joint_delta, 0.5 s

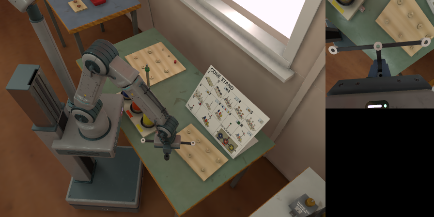R joints 12 17 -9 124 5 39 66, 434 -134 186, 1 1 -100, 100 -2 1, 11. Torso joints 496. Base. Camera 444 -636 1236, -4 58 -82, 100 6 0

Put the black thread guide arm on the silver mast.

R470409548532462558381489 B500500500
